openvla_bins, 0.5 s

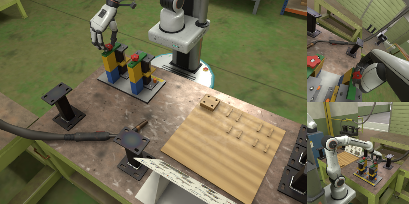R -227 -288 1238, 5 65 76, -74 53 -41, 26, tips 20 43 176, 30 90 178, 5 92 178, -17 84 173, -40 87 155. Base. Camera 981, -5 -65 -76

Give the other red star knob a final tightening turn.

128 129 127 133 174 181 21 129 129 128 128 128 128 128 128 128 128 128 128 128 128 128 128 128 128
